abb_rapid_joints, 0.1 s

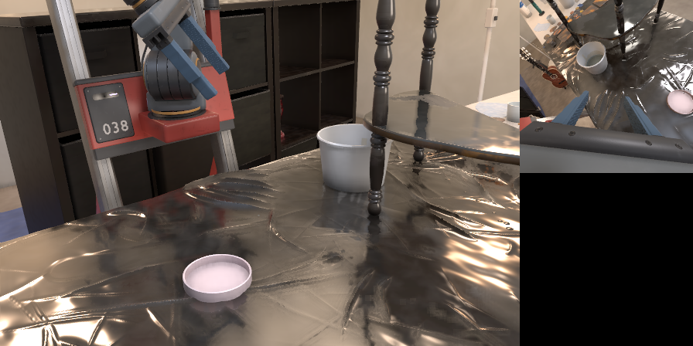R joints 38 -7 124 34 78 93, 439 -85 262, 19 55 -81, 64 -70 -32, 84. Torso joints 478. Camera 1188 -525 412, -76 54 -37, 59 80 -4
MoveAbsJ [38.1,-7.1,124.3,34.4,78.2,92.8], vmax, fine, tool0;
g_MoveTo 84.0;
Set_torso [477.8];

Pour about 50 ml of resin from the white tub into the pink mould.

MoveAbsJ [27.6,-8.1,125.1,28.7,76.8,104.0], vmax, fine, tool0;
g_MoveTo 76.0;
